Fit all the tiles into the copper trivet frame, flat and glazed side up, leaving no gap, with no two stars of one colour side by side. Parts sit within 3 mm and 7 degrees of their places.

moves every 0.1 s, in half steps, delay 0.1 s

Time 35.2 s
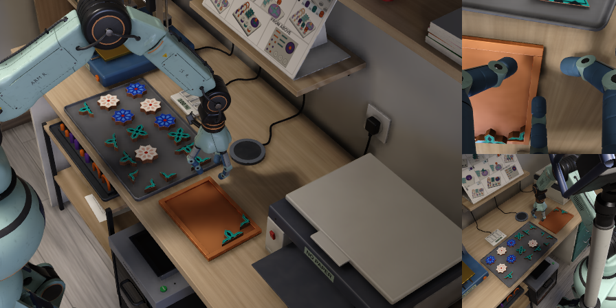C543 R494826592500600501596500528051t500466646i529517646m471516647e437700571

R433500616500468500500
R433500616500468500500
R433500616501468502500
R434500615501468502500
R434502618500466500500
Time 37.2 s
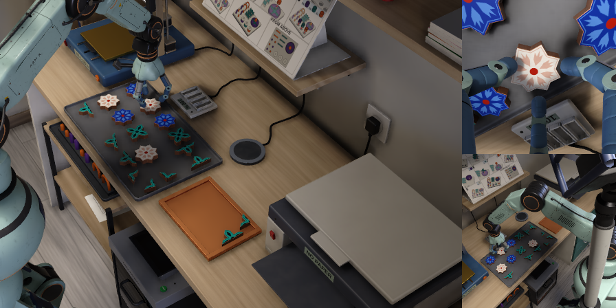C543 R450833666500600500553500585051t500466646i529517646m471516647e415713610

R500514500
R500506500
hold
R500502500t500504500i496498500m505498500
hold
Rt500504500i496498500m505497500
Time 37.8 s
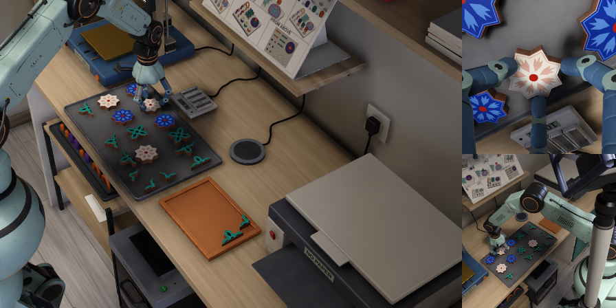C543 R450834666500600500553500585049t500468646i528516646m473516647e415714611

Rt500505500i496497500m500500499
Rt500505500i496497500
Rt500500499i496497500
Rt500503499i497498499m503498500
Rt500506498i493495497m508495498
Rt500507498
R500500500
R500492500
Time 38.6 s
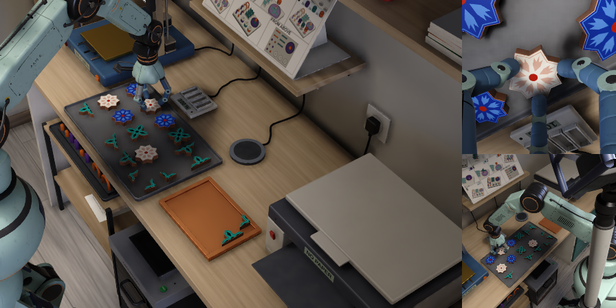C543 R449834666500600500553500585044t500469647i525515647m474515646e415713611

R500476500
R500464500
R500474500
hold
hold
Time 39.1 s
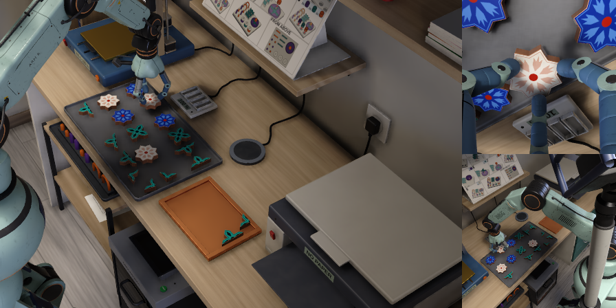C543 R449829666500600501553499585044t500469647i525515647m474515646e414710609

hold
R508492483500506500500
R518484463500514500500
R531482436500522500500
R544484415500530500500
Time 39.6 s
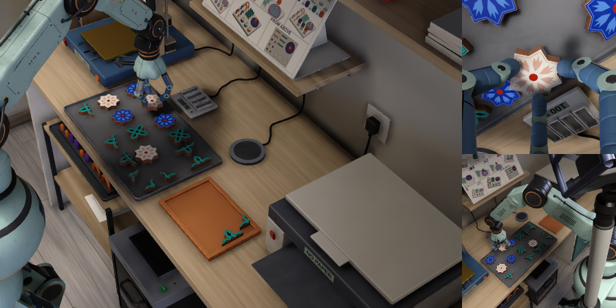C543 R454826658500600501561499579044t500469647i525515647m474515646e416706605

R550488401498538501500
R554492392498540501500
R556496388500540500500
R556498388499542498500
R554498389497542499500
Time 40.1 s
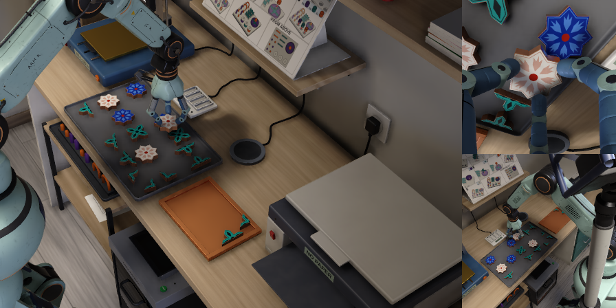C543 R469824629500600501586499551044t500469647i525515647m474515646e424698590

R555498391498540501500
R554500389498540501500
R554500389497540499500
R555500391499540498500
R557500390499542498500
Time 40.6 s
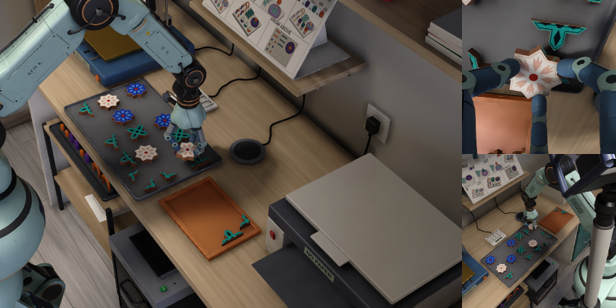C543 R484824599500600500599500515044t500469647i525515647m474515646e432696575

R555500391497540499500
R556500388497540499500
R553504390499540498500
R554506392499540498500
R552508398499540498500
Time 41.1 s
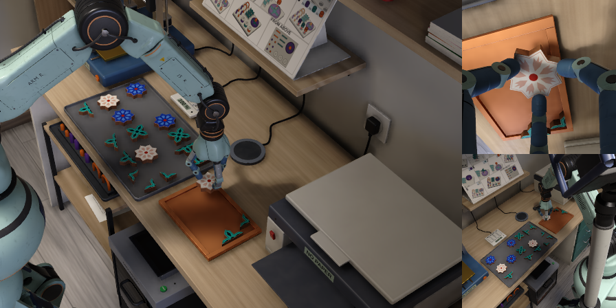C543 R500825569500600500597500476044t500469647i525515647m474515646e440700560

R547512408500534500500
R534514430499526498500
R523516453497518499500
R511510479
hold
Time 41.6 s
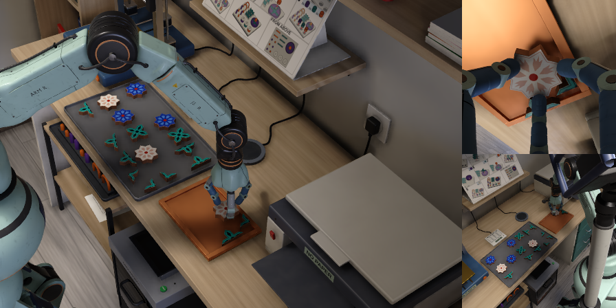C543 R509828553500600499590500456044t500469647i525515647m474515647e446706551

R500500500
hold
hold
R500508500
R500518500
R502518499
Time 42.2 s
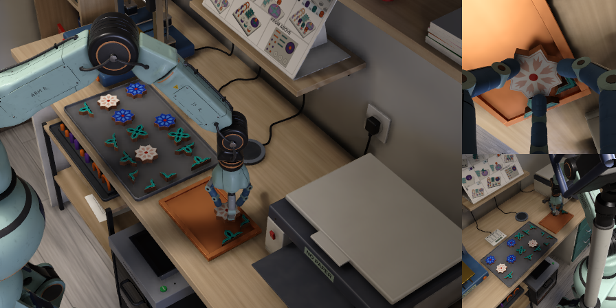C543 R509830553500600499590499456044t500469647i525515647m474515647e447707551

R506512494
R510506489
R511502487
R513500483
R515502479
